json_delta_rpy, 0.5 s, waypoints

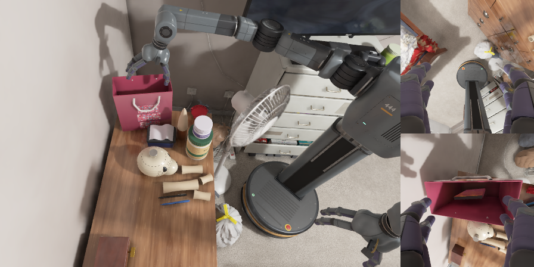R 574 -871 1205, 24 -19 -95, -80 52 -31, 151, tips 22 -86 176, 22 85 176, -22 86 176, -22 -86 176. L 555 104 1242, 0 0 -100, 0 -100 0, 151, tips 22 88 176, 22 -88 176, -22 -88 176, -22 88 176. Camera 1039 -210 1996, -45 -30 -84, -70 70 12

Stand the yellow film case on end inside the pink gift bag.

{"right": {"position": {"x": -39.1, "y": 47.4, "z": 45.1}, "thumb": {"thumb_x": 0.0, "thumb_y": 0.1, "thumb_z": 0.0}, "index": {"index_x": 0.0, "index_y": 0.4, "index_z": -0.1}, "middle": {"middle_x": 0.0, "middle_y": 0.8, "middle_z": 0.1}, "ring": {"ring_x": 0.0, "ring_y": -0.7, "ring_z": -0.1}}, "left": {"position": {"x": -0.4, "y": -0.1, "z": 0.2}, "rotation": {"roll": 0.0, "pitch": -0.1, "yaw": 0.0}}}
